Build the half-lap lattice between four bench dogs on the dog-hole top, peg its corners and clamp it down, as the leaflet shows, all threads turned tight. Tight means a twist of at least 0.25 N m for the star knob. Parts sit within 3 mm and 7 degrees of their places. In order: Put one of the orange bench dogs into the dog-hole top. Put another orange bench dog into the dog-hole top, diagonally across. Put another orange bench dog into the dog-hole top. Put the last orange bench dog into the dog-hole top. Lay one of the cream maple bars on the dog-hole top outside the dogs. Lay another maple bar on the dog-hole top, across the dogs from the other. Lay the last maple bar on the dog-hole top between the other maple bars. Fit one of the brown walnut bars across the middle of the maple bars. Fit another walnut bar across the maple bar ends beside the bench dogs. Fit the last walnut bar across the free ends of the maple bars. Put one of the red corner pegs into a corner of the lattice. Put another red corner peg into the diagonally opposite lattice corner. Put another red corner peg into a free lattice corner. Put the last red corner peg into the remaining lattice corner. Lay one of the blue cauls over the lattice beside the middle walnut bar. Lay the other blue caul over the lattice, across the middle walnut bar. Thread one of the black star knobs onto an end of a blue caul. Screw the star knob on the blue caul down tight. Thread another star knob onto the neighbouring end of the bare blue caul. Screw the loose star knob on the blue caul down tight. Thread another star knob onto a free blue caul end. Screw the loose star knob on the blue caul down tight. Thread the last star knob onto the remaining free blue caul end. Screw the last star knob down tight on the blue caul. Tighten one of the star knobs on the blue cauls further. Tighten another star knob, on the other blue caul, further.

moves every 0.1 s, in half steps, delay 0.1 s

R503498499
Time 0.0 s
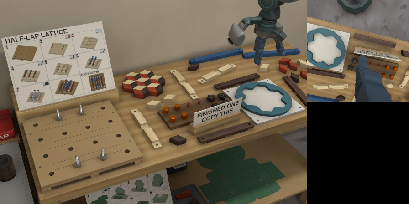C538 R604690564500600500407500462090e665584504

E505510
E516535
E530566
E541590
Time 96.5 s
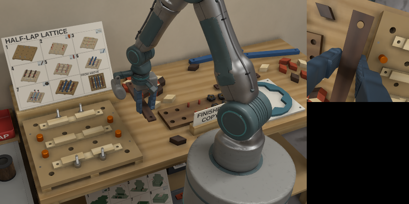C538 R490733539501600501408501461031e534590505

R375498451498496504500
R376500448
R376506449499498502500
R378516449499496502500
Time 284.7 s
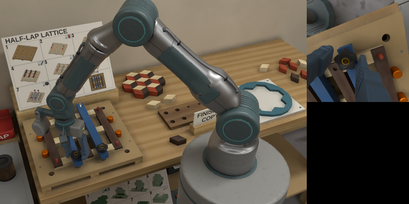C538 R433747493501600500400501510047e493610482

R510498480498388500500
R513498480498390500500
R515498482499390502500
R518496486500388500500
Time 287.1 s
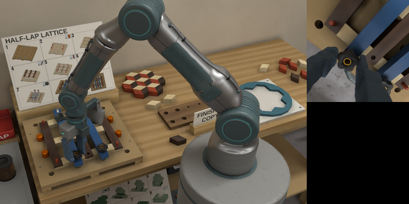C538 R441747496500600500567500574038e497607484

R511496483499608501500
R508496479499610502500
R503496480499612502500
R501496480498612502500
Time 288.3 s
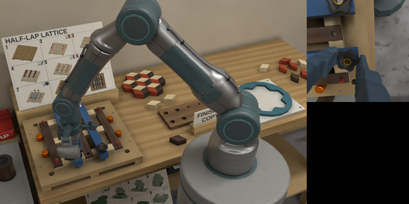C538 R438748488501600500495500400038e495607479

R485496506500612502500
R486496509501612502500
R489496512501610502500
R491496514501610501500
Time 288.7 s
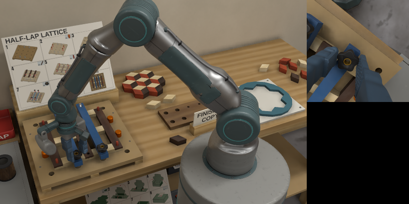C538 R435748489501600499423500436038e494609480

R496496517502612501500
R500496517502612501500
R503496517502610500500
R507496518502610500500
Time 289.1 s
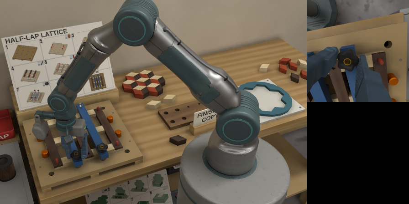C538 R433748493500600499401500514038e493610482

R510496516502612500500
R513496514502612499500
R517496509502610499500
R518496507501604498500
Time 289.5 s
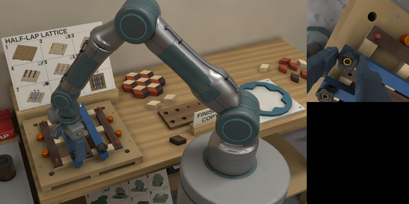C538 R435748496500600499435500576038e494609484

R514496503501566498500
hold
hold
R502496498500500500500
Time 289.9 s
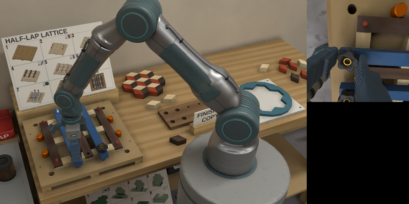C538 R437748497500600500479500598038e495609485

hold
R502496500500500500510
R502496500500500500509
R502496502500492500500
R494496499500454500500
R487498495500414500500
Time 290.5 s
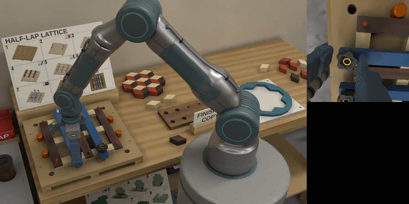C538 R437748497500600500477500597047e495609485

R485498488500396500500
R488498486500392500500
R492496482500390500500
R496496481500390500500
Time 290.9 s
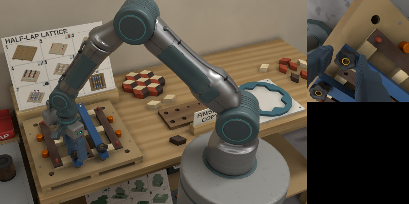C538 R434748496500600500419500559047e493610484

R499498478500392500500
R503498479500392500500
R508498480500392500500
R512496480500390502500
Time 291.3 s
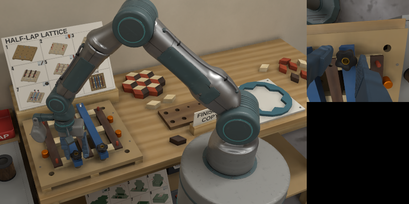C538 R433748491501600500402501482047e493610481

R514496482499390502500
R517496485500392500500
R520498489500392497500
R522498493499392498500
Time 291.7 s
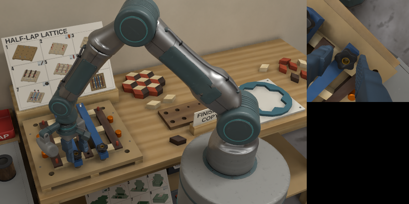C538 R435748488500600500446500416047e494608479

R523498498500390500500
R522496500500390500500
R524496503500392500500
R520496509500392500500
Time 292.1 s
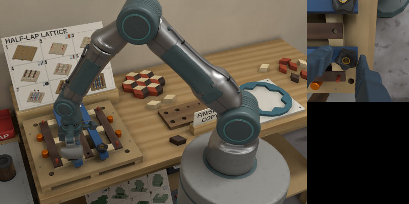C538 R440748487500600500525500403047e496607479

R518498513500392500500
R515498517500390500500
R512498516502390499500
R510496517502392499500
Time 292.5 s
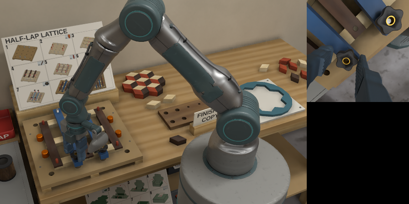C538 R443748490499600499587500451047e497605481

R504498520500392500500
R500498520500390500500
R494498518502390500500
R491496514502398501484
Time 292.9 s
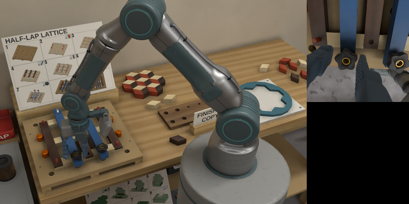C538 R443748494500600499595500530047e498606483

R493496508500436500500
hold
hold
R503498497501508501500
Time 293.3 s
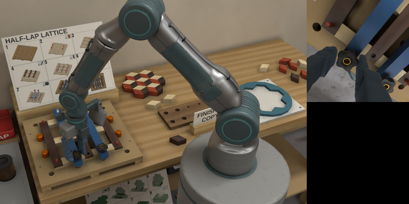C538 R442748496500600500570500571040e497607484

R506498492501546501500
R510498484499586501500
R509498482499606502500
R506498480499610502500
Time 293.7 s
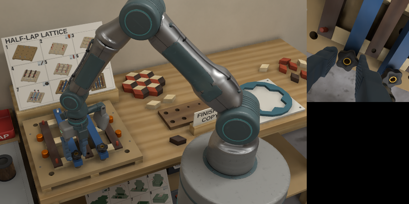C538 R443748495500600500589500545040e497606483

R501498480499610502500
R497498480498608502500
R493498481498608502500
R491498482499610503500
